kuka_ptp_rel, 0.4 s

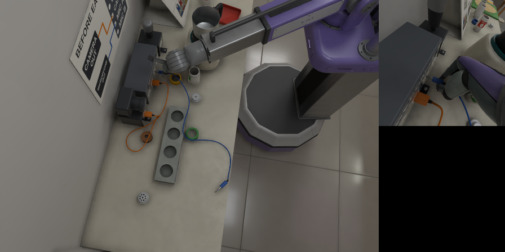R joints -22 83 180 -26 -85 135, 716 175 53, 34 19 -92, -22 -94 -27, 0, tips 14 40 121, 16 61 122, 7 32 70, -8 28 64, -17 31 56. Torso joints 700. Base. Camera 639 785 1169, -2 -32 -95, -100 1 2

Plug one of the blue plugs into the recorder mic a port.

PTP_REL {A1 0.21, A2 0.07, A3 6.5, A4 0.09, A5 -0.62, A6 0.70}
